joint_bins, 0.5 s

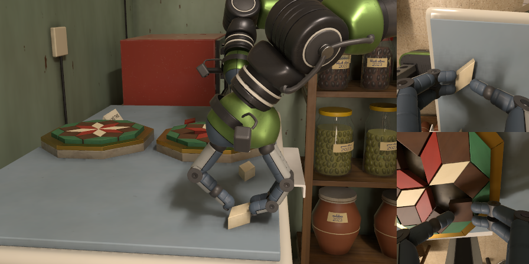R joints -16 -2 87 39 -76 100, 435 -49 45, 0 0 -100, -1 -100 0, 24, tips 0 -21 129, 12 20 131, -12 20 131. L joints 26 -14 96 25 -48 140, 405 342 25, 0 0 -100, 100 -4 0, 19, tips 0 18 129, 12 -18 131, -12 -17 131. Torso joints 816. Base. Camera 373 928 273, 14 -96 -24, -99 -14 -2

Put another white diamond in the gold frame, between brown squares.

133 132 134 129 108 119 67 128 123 129 128 133 128 128 134 128 128 128 128 128 128 128 0 128 126 126 128 130 126 128 129 127 128 128 128 128
